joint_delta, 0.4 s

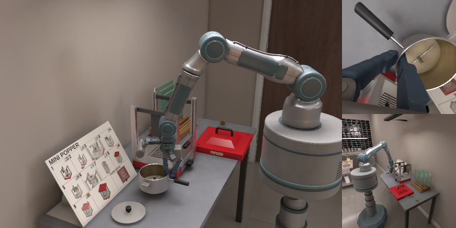R joints -40 63 95 0 23 91, 457 363 83, -1 -1 -100, 77 63 -1, 5. Torso joints 310. Base. Camera -417 1404 959, 59 -71 -39, -77 -64 0

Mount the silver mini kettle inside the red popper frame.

R501489512503492497495 B500500500
